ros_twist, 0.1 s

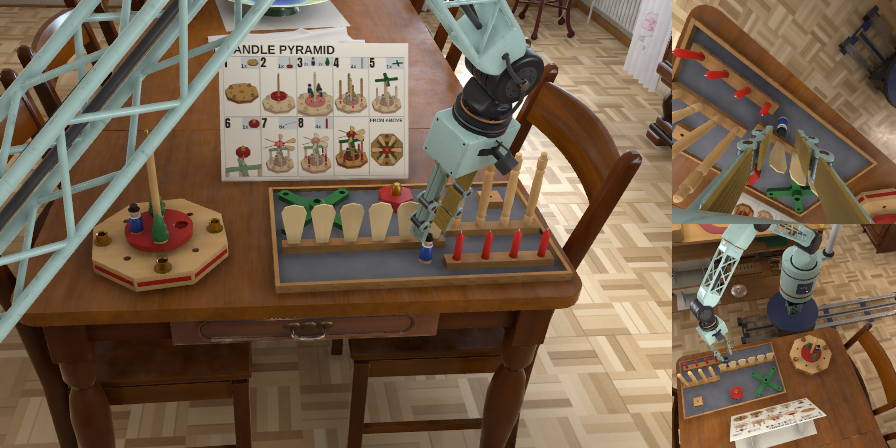R 615 -654 864, 23 14 -96, -51 86 0, 45. Base. Camera -358 -345 1544, 82 -11 -57, -11 -99 4

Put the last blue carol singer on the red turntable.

twist: {linear: {x: 0.006, y: -0.007, z: -0.023}, angular: {x: -0.01, y: 0.04, z: 0.01}}
gripper: {position: 0.045}
cmd_vel: {linear: {x: 0.000, y: 0.000}, angular: {z: 0.00}}
